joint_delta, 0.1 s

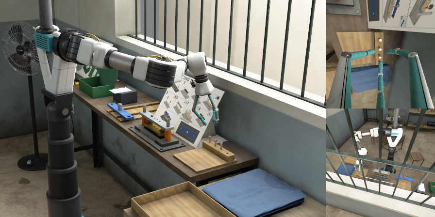R joints 71 78 -83 118 67 -77 81, 525 -459 161, 22 -12 -97, 76 -60 25, 40, tips 0 -26 200, 23 13 199, -23 13 200. Torso joints 477. Base. Camera -883 -1799 916, 60 72 -34, 77 -64 1

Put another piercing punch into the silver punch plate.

R522451495327626470355499t500500500i500500500m500500500 B500500500
